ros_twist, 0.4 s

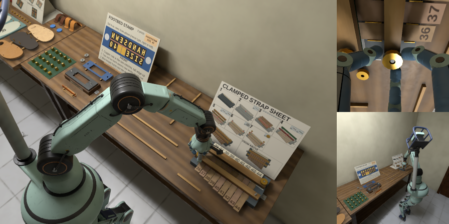R 422 -346 885, 0 -1 -100, -89 46 0, 31, tips 0 -26 147, 19 12 146, -17 15 145. Base. Camera -121 -605 1954, 47 39 -79, 64 -77 0

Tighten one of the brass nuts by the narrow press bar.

twist: {linear: {x: 0.000, y: 0.000, z: 0.000}, angular: {x: 0.00, y: 0.00, z: 1.38}}
gripper: {position: 0.044}
thumb: {thumb_x: 0.000, thumb_y: -0.004, thumb_z: -0.001}
index: {index_x: 0.008, index_y: 0.002, index_z: 0.002}
middle: {middle_x: -0.010, middle_y: -0.003, middle_z: 0.001}
cmd_vel: {linear: {x: 0.000, y: 0.000}, angular: {z: 0.000}}
